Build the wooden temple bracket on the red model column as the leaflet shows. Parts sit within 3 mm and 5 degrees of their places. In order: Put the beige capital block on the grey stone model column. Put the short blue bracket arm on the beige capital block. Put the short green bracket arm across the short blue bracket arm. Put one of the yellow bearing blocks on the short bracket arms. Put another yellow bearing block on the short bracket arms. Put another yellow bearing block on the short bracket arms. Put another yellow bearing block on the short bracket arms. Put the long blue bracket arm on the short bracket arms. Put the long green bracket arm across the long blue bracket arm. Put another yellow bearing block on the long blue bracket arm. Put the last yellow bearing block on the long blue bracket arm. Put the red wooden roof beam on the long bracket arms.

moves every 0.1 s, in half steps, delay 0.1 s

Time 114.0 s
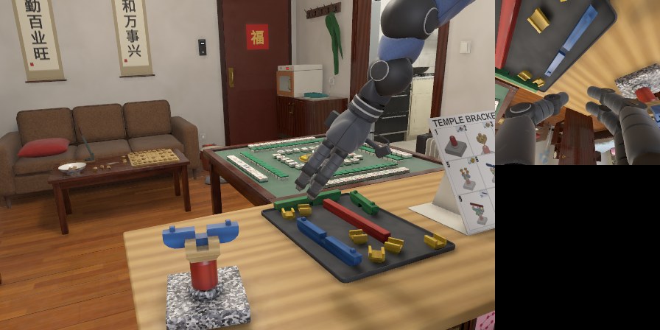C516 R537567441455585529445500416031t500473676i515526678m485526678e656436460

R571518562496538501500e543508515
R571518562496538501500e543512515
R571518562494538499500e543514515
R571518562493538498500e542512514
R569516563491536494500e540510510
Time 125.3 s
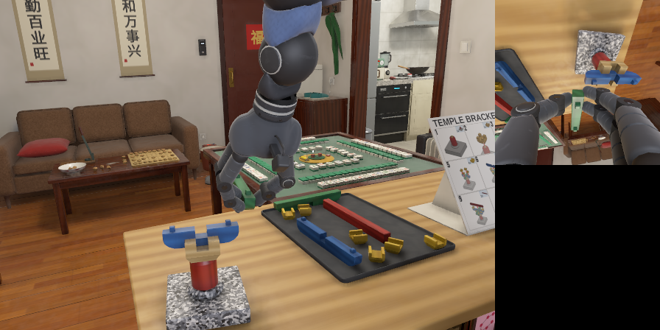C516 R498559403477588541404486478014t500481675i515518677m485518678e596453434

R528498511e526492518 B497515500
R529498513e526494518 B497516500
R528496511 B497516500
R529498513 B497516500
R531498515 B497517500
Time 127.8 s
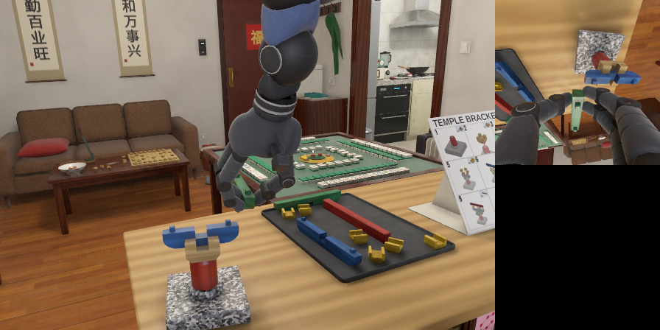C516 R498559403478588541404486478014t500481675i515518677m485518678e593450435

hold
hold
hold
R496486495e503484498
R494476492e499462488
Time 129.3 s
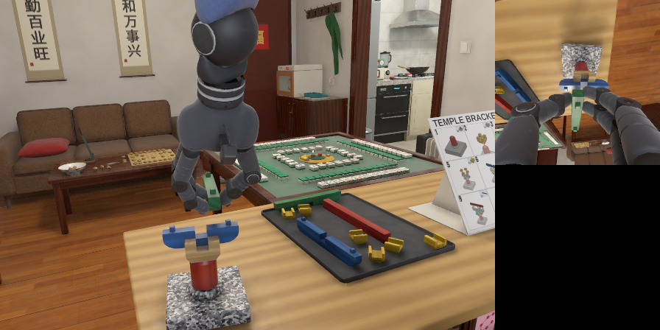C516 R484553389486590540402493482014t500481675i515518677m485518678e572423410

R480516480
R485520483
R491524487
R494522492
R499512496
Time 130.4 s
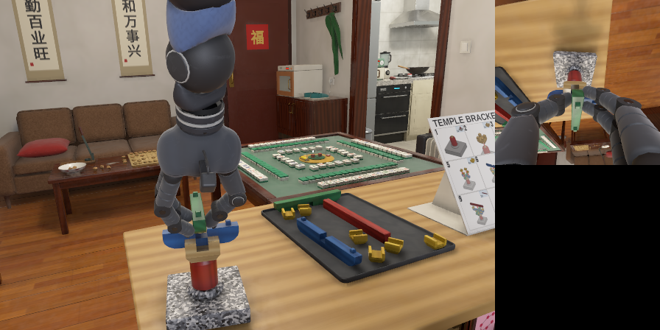C516 R479560385488591540402495482014t500481675i515518677m485518678e564428406

hold
R502496499503500500500
hold
hold
R502500499499500498500
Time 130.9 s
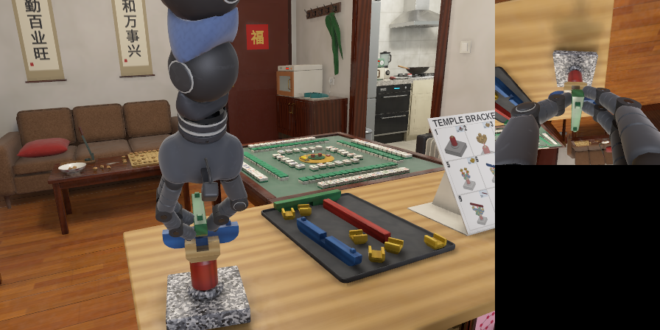C516 R479561385487589543402494482014t500481675i515518677m485518678e562430406

R501502502496498498500
hold
R503500500497500500500
hold
hold
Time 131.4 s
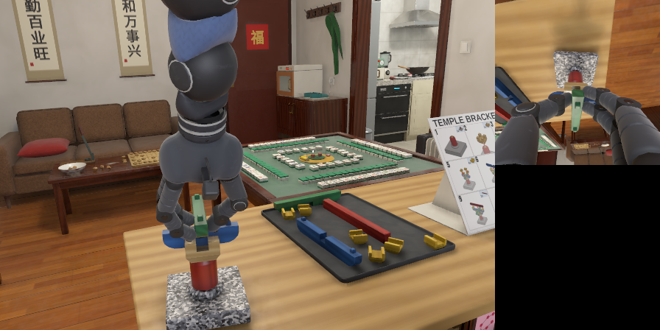C516 R480562385488590541402495482014t500481675i515518677m485518678e563431407

hold
R500500497503500500500
R502500496
R502500496503500500500
hold
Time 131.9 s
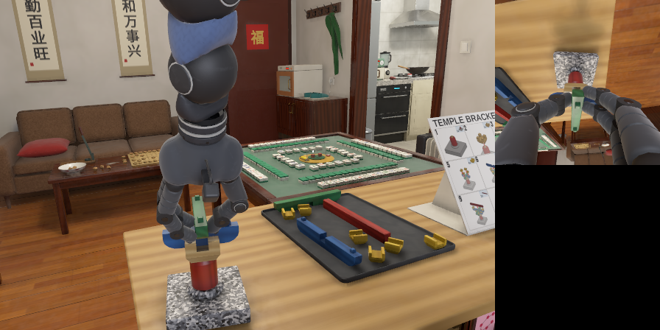C516 R480563385488590542402495482014t500481675i515518677m485518678e562431406

hold
hold
R500494500499500498500
R500492503497500500500
hold
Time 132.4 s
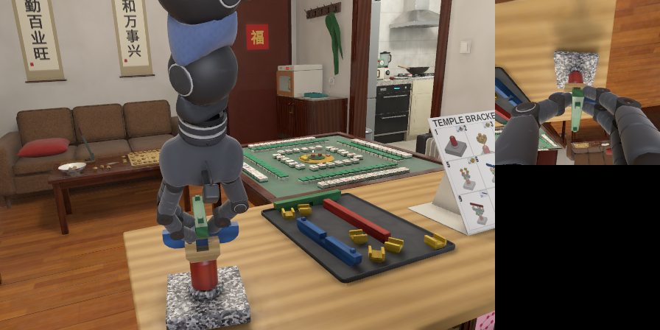C516 R479562385488590542402496482014t500481675i515518677m485518678e563431407

hold
hold
hold
R502498496
R502502493503500500500
R501502494506500501500
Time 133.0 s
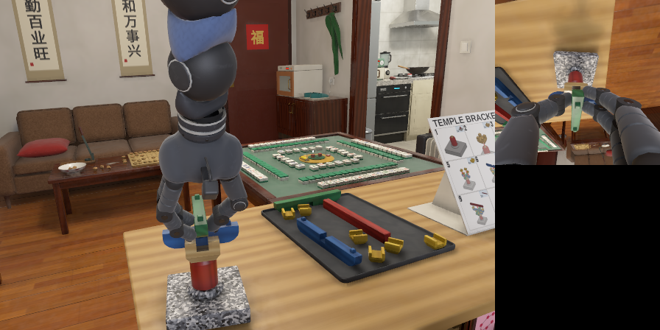C516 R479562385488590541402495482014t500481675i515518677m485518678e563431407

hold
hold
hold
hold
hold
R502498503 B498501500
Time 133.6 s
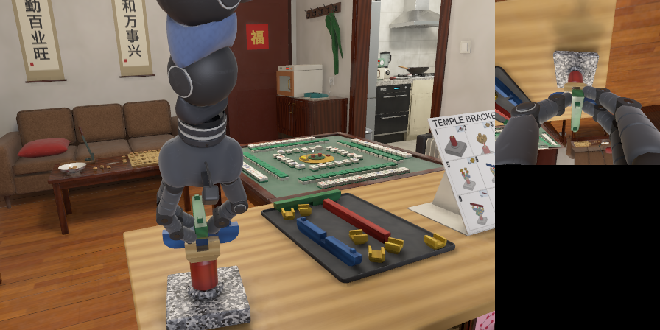C516 R479563385488589543402495482014t500481675i515518677m485518678e561431406

R502498509 B495501500
R499496513 B493501500
R500496517 B490502500
R499496523 B488503500
R498498524 B487503500
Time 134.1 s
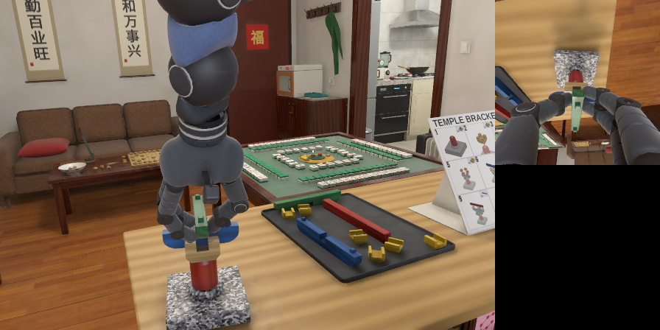C516 R480563385488589543402495482014t500481675i515518677m485518678e564431403

R498498524 B487503500
R499498523 B487503500
R500496520 B489502500
R499498516 B492502500
R500498510 B494502500
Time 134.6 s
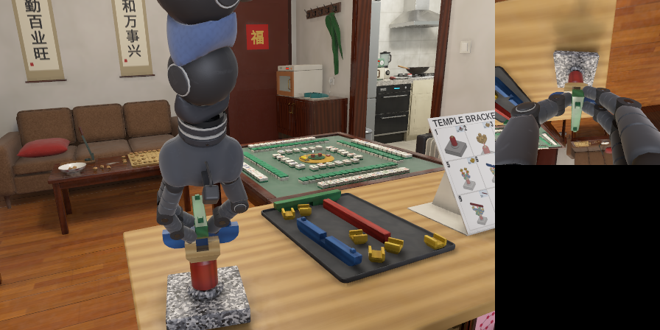C516 R480563385488589543402495482014t500481675i515518677m485518678e567432400

hold
hold
hold
hold
R504502495506500501500
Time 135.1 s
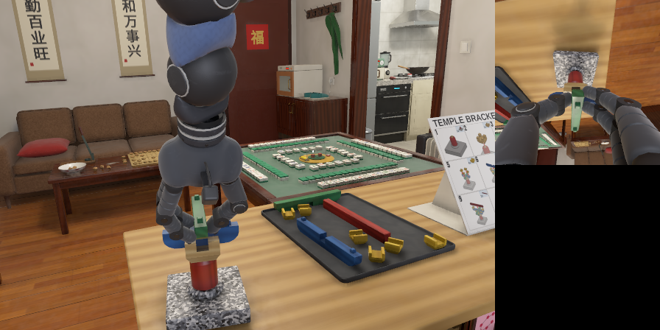C516 R479563385488589543402495482014t500481675i515518677m485518678e567432399

R504506492508500501500
R503508490510500503500
R501508494510500503500
R502508496508500501500e485520496
R502508496506500501500e489530506
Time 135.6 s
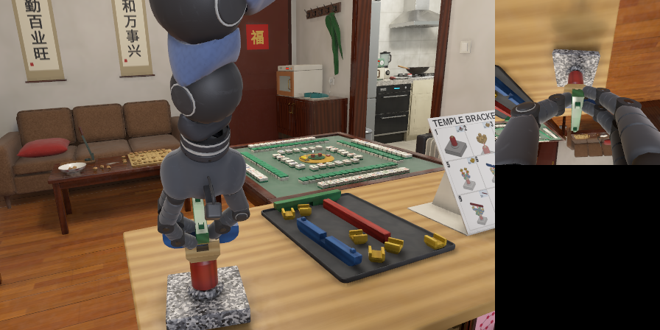C516 R480565384486586549402495481014t500481675i515518677m485518678e563433396

R500510497506500501500e493532510
R502510499e496530511
R502508496e499522508
R502506499e498512504
R502504499
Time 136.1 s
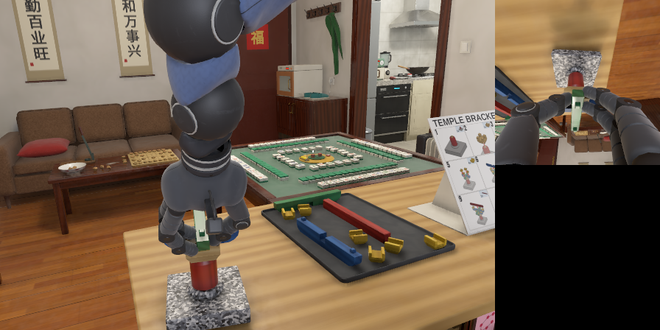C516 R480568384486584552402495481014t500481675i515518677m485518678e561440398

hold
R500500500
R501498502
R501498502e503490498
R501496502498500501500e504484495
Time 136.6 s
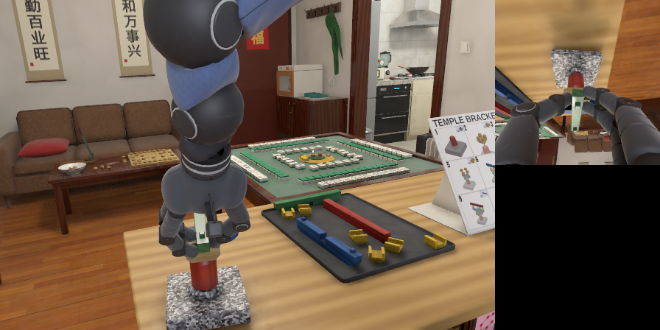C516 R480569384486584552402495481014t500481675i515518677m485518678e561440398

R500496500494500499500e508494504
R501496502492500499500e516502515
R501496502492500499500
R501496502490500500500
R500498500490500500500
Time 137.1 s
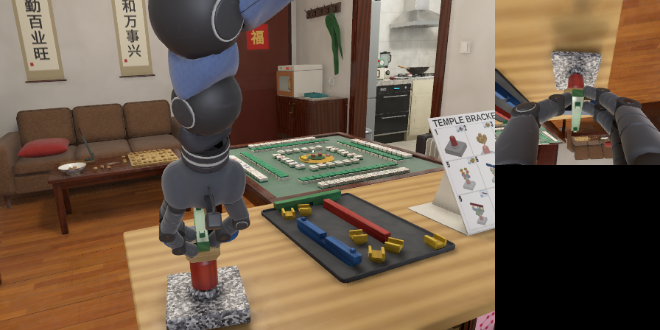C516 R480569385487588546402495482014t500481675i515518677m485518678e565438400

R500500500492500499500
R500502500493500498500
R502504499
R502506499497500500500
R502506499
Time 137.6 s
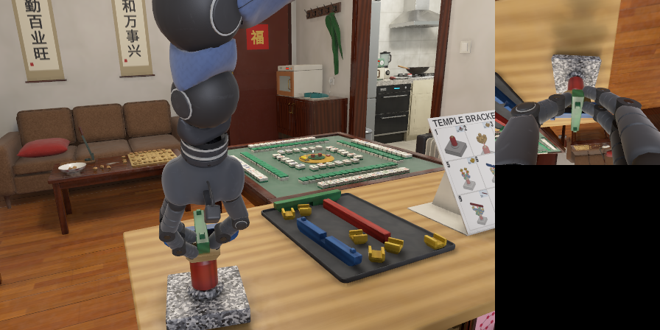C516 R480570385488590541402495482014t500481675i515518677m485518678e567440403

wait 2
Rt500512496i500491497m500490497
Rt500503499i500497499m500497499
Rt500499500i500501500m500501500
Rt500498500i500502500m500502500
hold
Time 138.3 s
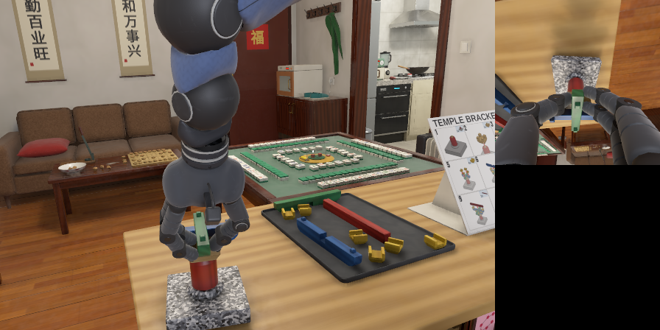C516 R480571385488591541402495482017t500479676i515519677m485519678e567441403

hold
R499496498t500498500i500502500m500502500
R499482498m500503500
R502464499
R503448498t500499500i500502500m500502500e513454491
R504444499t500495500i500506500m500505500e512430476
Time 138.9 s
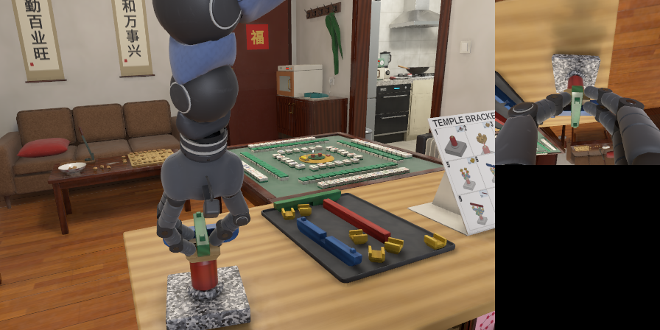C516 R480566385488591541402495482023t500477676i515521677m485523678e569435402

R513454508500498500500t500490500i500510500m500509500e522440486
R527472517500496500500t500491501
R545486534498488501500i500506501
R560498545498476501500
R572508551501468504500t500499500e608498569
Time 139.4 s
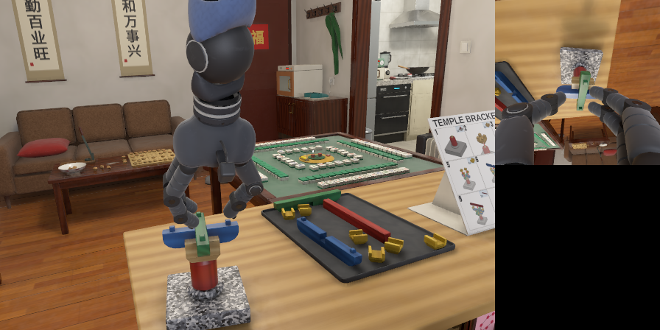C516 R487558391485591540403494475042t500467677i515531678m485531678e582426407

R575512551502464506500e619504571
R574516550505462506500e624512567
R571518549506464505500e621518560
R571520549508464501500e619522554
R568520549512464499500e613524546
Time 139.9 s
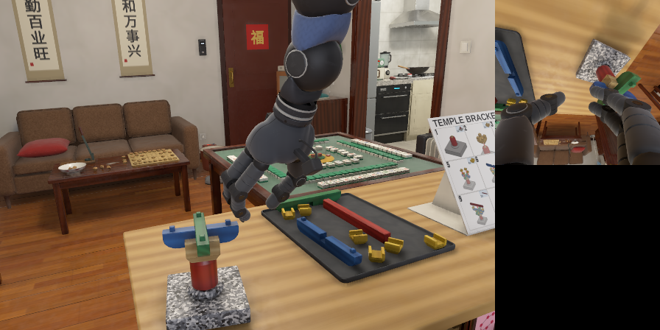C516 R506562405468588535418492444043t500467677i515532678m485532678e614428423

R568522549512464496500e607524538
R567520550511466494500e609524534
R567518550511466494500e610526528
R566520549510464493500e614526523
R566520549506464491500e608524515
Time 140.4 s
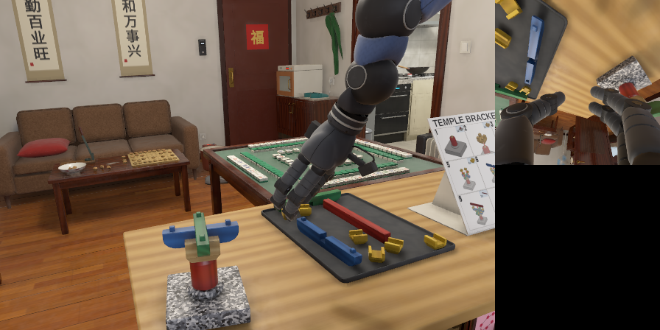C516 R525569419460586532441503419043t500467677i515532678m485532678e643433431

R564518547503464488500
R560516548501464487500
R557516547496466488500
R555516544493466488500e582530504
R554516542491466487500e574542505
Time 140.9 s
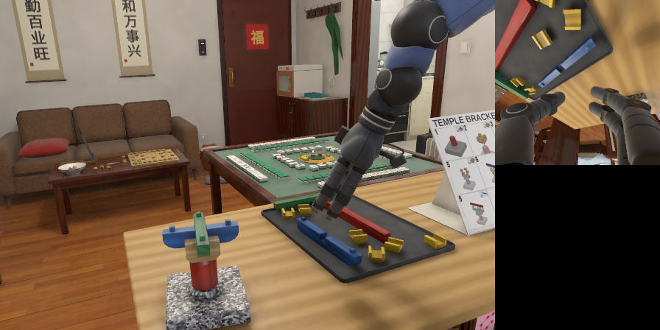C516 R542574432461590518472507404043t500467677i515532678m485532678e668438433

R554518542489466486500e558536504
R555522544489468486500e536520501
R551526542491470487500e520510500
R548530539492472489500e512518503
R541532532495478494500e526546508
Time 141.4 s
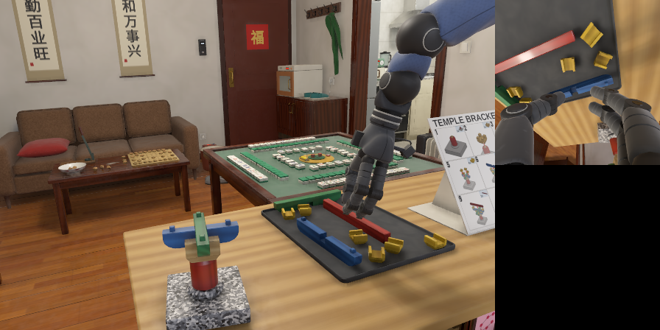C516 R556580443469595500500500400043t500467677i515532678m485532678e677443433

R533536525498486497500e524554509
R523536515500494497500
R509526506
R502514499
R499502498
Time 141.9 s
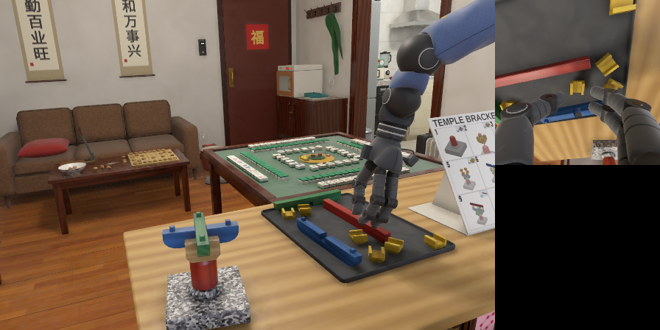C516 R564590449473596494512497401043t500467677i515532678m485532678e680452435

hold
hold
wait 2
R498498497
hold
R498496497
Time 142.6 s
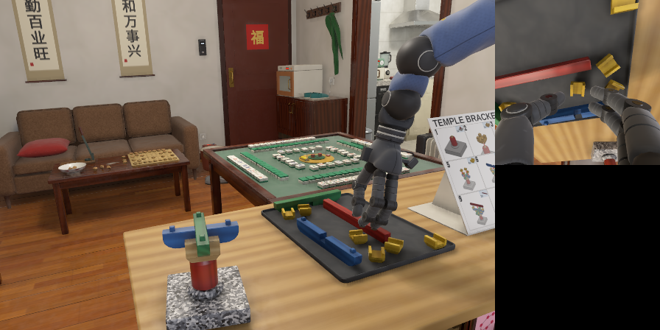C516 R564591449473596494512497401043t500467677i515532678m485532678e680452435

R498496497
hold
hold
R496504498
R493512498
R492520499500498500500
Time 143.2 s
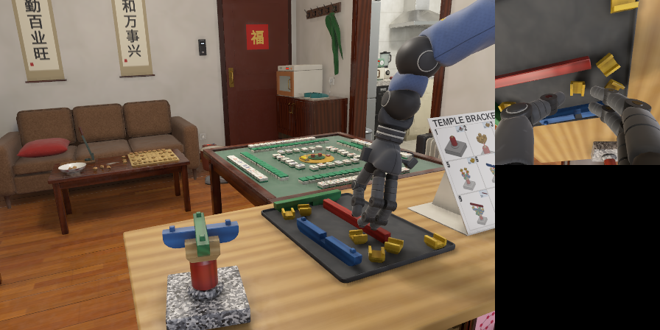C516 R564592449473596494512497401043t500467677i515532678m485532678e679454435

R492524499
R492526496
R494526495t500501500i500498500
R496522498t500505500i500494500m500496501
R499518498
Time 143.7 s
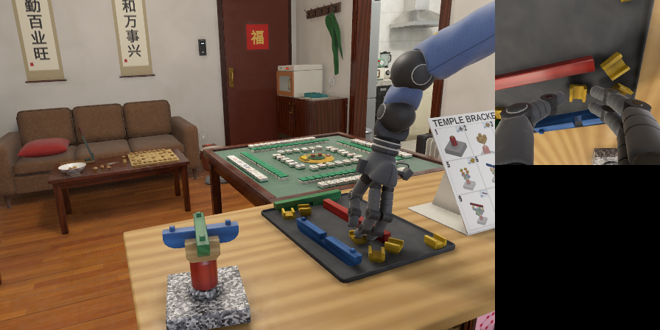C516 R562598448473596494513497401043t500467677i515532678m485532678e677458437

R499512498t500505500m500496500
Rt500502499i500498499m500498499
Rt500505499i500495499m500495499
Rt500507498i500493498m500494499
Rt500511497i500491498m500492498
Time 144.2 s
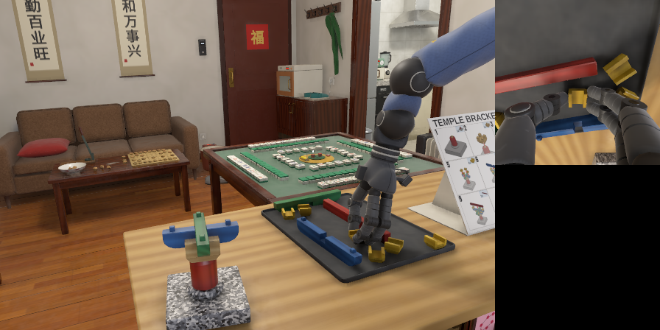C516 R562601449473596494513497401030t500473676i515525678m485526678e676460437

R500494497m500492498
R500480497t500511497i500491498m500492498e503488498
R498466497e502478496
R490454493
R483448487
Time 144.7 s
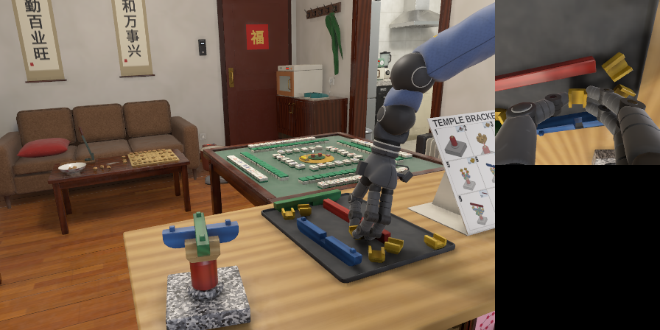C516 R562598449473596494513497401027t500475676i515524678m485525678e677457437

R473444483503500500500
R461446477506500505500
R446446468510502510500e492478496
R438446459515504514500e488480497
R428448453519506519500e489488498
